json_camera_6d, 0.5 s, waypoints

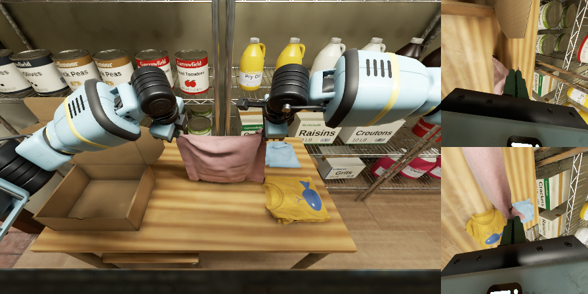R 140 -45 527, 4 31 95, 1 -95 31, 2. L -139 -44 529, -4 31 95, 27 -91 31, 2. Base. Head 0 44. Camera 1439, 0 -72 -69
{"right": {"position": [0.140, -0.045, 0.527], "rotation": [-0.999, 0.003, 0.041, 0.010, -0.949, 0.314], "gripper": 0.002}, "left": {"position": [-0.139, -0.044, 0.529], "rotation": [-0.963, -0.268, 0.042, 0.267, -0.913, 0.309], "gripper": 0.002}, "base": [0.000, 0.000, 0.000], "head": [0.001, 0.768]}

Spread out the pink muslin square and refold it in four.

{"right": {"position": [0.140, -0.004, 0.501], "rotation": [-0.999, 0.005, 0.035, 0.010, -0.910, 0.414], "gripper": 0.005}, "left": {"position": [-0.139, -0.002, 0.503], "rotation": [-0.963, -0.258, 0.077, 0.267, -0.875, 0.405], "gripper": 0.005}, "base": [0.000, 0.000, 0.000], "head": [0.001, 0.767]}
